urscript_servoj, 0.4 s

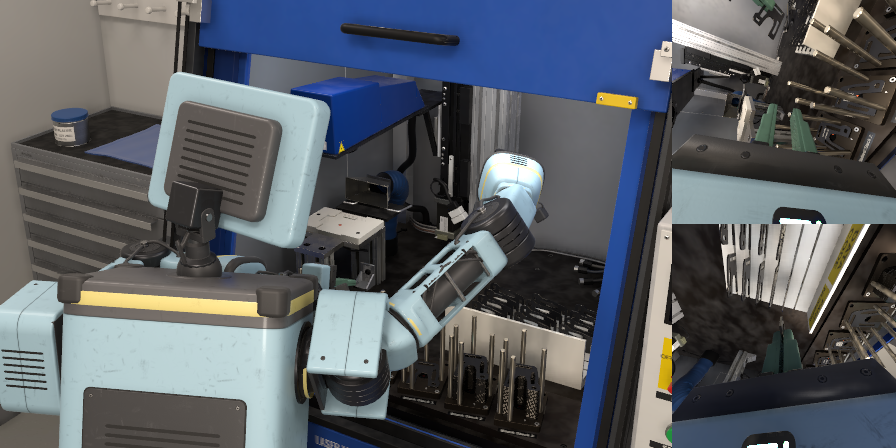R joints -35 139 43 54 -45 79 -93, 620 -426 207, 13 21 -97, -99 -6 -15, 2. L joints 107 -2 -89 114 15 -89 5, 450 -170 196, 83 -44 -33, -36 2 -93, 20. Torso joints 445. Base. Camera -1190 -467 1083, 90 17 -41, 18 -98 -2
servoj([-0.6035, 2.4261, 0.7536, 0.9485, -0.7812, 1.3814, -1.6309]) # right
rq_move(250) # right
servoj([1.8662, -0.0312, -1.5583, 1.9860, 0.2642, -1.5482, 0.0886]) # left
rq_move(208) # left
set_torso([0.445])
set_base([0.000, 0.000, 0.0000])

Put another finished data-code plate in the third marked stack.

servoj([-0.6368, 2.4086, 0.9456, 1.1097, -0.6515, 1.2897, -1.9218]) # right
rq_move(254) # right
servoj([1.8792, 0.0896, -1.2546, 1.9145, 0.6963, -1.3349, -0.0555]) # left
set_base([0.000, 0.000, 0.0001])
